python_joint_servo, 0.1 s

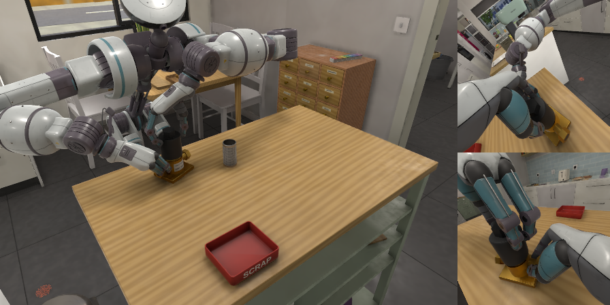R joints -9 84 41 127 107 -41 26, 568 -296 896, -13 63 -76, 98 20 -1, 5, tips 22 41 153, 23 78 154, 9 55 78. L joints 134 15 -85 102 111 -60 -18, 563 -246 993, 0 1 -100, 24 97 0, 63, tips 22 -18 153, 30 -103 155, 5 -99 155. Torso joints 290. Camera 1338 -715 1463, -63 58 -52, 69 72 -3
right.servo_j([-0.149, 1.472, 0.708, 2.224, 1.869, -0.717, 0.450])
right.gripper.move(0.005)
right.move_thumb(0.022, 0.041, 0.153)
right.move_index(0.023, 0.078, 0.154)
right.move_middle(0.009, 0.055, 0.078)
left.servo_j([2.346, 0.255, -1.488, 1.781, 1.934, -1.044, -0.316])
left.gripper.move(0.063)
left.move_thumb(0.022, -0.018, 0.153)
left.move_index(0.030, -0.103, 0.155)
left.move_middle(0.005, -0.099, 0.155)
torso.move(0.290)

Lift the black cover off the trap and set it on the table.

right.servo_j([-0.147, 1.470, 0.711, 2.225, 1.868, -0.721, 0.451])
right.gripper.move(0.000)
right.move_thumb(0.026, 0.075, 0.138)
right.move_index(0.031, 0.042, 0.137)
left.servo_j([2.442, 0.292, -1.574, 1.888, 1.744, -0.914, 0.121])
left.gripper.move(0.045)
left.move_thumb(0.023, -0.045, 0.148)
left.move_index(0.029, -0.081, 0.152)
left.move_middle(0.006, -0.090, 0.152)
